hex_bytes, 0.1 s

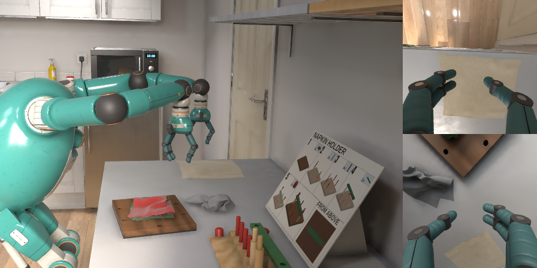R -63 426 1520, 0 100 0, -91 0 41, 47, tips 0 -33 145, 12 32 147, -12 32 147. L 4 461 1917, 0 100 1, 99 0 15, 50, tips 0 34 145, 12 -33 147, -12 -33 147. Base. Camera 559, 1 22 98, 100 -3 0

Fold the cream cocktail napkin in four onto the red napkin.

6F67DF81B7FF80174CA0380080080080080080080080080080480D8128008008009A9800800800800800800800800800800800800
